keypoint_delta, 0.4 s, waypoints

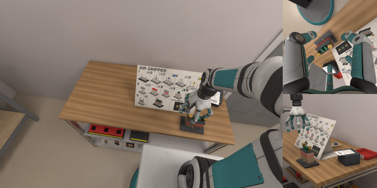R 272 636 335, 0 100 0, 24 0 97, 108, tips 0 -67 147, 57 -19 147, 35 48 147, -35 48 147, -57 -19 147. Base. Camera 867, 0 82 57, 100 0 0

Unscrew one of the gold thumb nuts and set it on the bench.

R506513505454501566545499435t500514500i483506500m489485500r511485500l517506500 B500500500
